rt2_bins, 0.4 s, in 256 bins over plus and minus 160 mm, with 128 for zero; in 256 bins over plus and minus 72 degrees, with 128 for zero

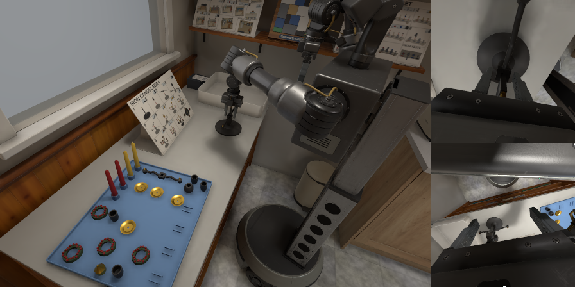R 210 14 462, 0 0 -100, -26 97 0, 110. L 540 -57 98, 0 0 -100, -96 -29 0, 43. Base. Camera 0 866 766, 43 -64 -64, -79 -61 8

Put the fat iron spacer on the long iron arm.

0 128 128 128 128 128 128 0 120 157 144 126 128 128 156 128 128 128
